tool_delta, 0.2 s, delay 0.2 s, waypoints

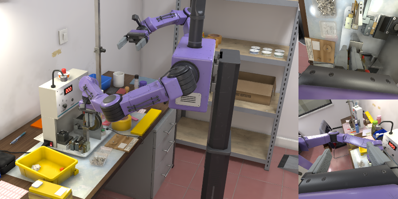R -80 479 1656, -44 30 -85, -87 10 49, 94. L -262 864 1588, 1 100 0, -93 0 37, 11. Base. Camera 1007, 2 41 91, 100 -4 0

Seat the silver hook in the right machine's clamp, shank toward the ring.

R500500500 L502498447499500500503 B500500500
